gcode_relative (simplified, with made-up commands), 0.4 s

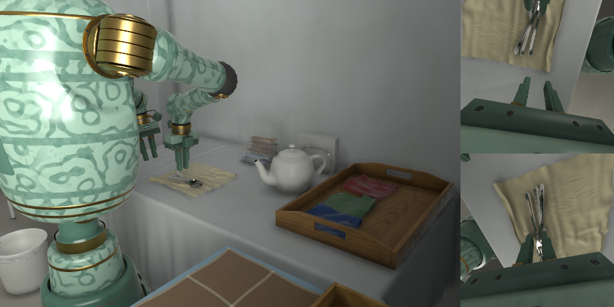R 413 79 62, -3 4 -100, 100 -3 -3, 17. L 379 221 79, 1 -25 -97, -100 -1 -1, 28. Base. Camera -332 -884 495, 68 66 -31, 69 -72 -5

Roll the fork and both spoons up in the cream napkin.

T1 G91 G1 X0.2 Y0.4 Z2.1
